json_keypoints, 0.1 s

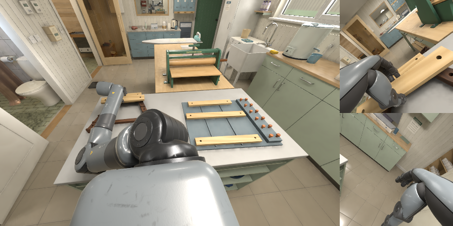R 586 -68 339, 0 0 -100, 100 0 0, 96, tips 17 -13 122, 29 106 123, 6 107 125, -18 107 121. L -193 764 97, 0 22 -98, 1 -98 -22, 40, tips 17 -18 124, 26 -74 125, 6 -74 125, -14 -43 56. Base. Head 83 45. Camera 60 81 586, 9 71 -70, 99 -12 0
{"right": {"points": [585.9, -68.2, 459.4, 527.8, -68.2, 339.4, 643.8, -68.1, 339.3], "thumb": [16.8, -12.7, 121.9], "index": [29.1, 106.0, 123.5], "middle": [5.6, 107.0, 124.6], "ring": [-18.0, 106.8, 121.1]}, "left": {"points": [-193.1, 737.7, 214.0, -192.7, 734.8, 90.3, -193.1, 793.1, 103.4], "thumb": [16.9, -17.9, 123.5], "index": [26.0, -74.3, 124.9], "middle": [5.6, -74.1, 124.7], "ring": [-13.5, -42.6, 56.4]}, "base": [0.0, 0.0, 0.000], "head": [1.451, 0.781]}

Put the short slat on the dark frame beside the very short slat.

{"right": {"points": [585.9, -68.2, 459.3, 527.8, -68.2, 339.4, 643.8, -68.2, 339.3]}, "left": {"points": [-193.4, 734.7, 206.0, -191.0, 737.5, 84.0, -191.1, 781.8, 93.4], "thumb": [18.3, -35.0, 120.4], "index": [25.1, -66.3, 123.6], "middle": [5.6, -66.4, 122.6], "ring": [-13.4, -42.2, 56.7]}}
